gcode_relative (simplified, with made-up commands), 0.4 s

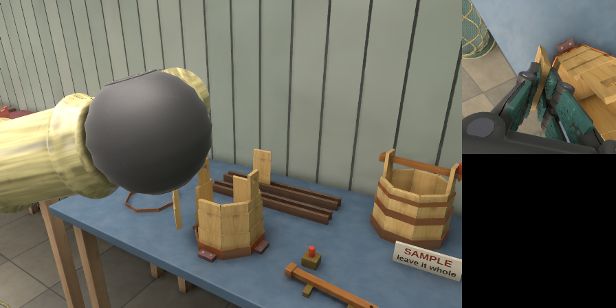R 607 -184 193, 1 1 -100, 92 -38 1, 8. Camera 273 -903 563, 54 75 -37, 80 -59 -3

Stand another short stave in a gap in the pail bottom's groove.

G91 G1 X26.6 Y-32.8 Z-12.2 A-0.4 B0.2 C-1.9 S0.5
